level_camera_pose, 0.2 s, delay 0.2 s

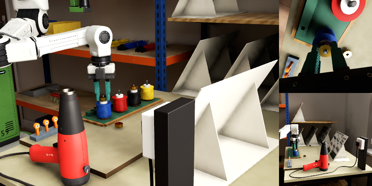R -146 375 1248, 0 100 0, 100 0 -3, 26. Base. Camera 484, -1 28 96, 100 3 0
R464594562500600500600500497026 B500500500

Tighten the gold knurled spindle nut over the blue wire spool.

R463594562500600500600500497044
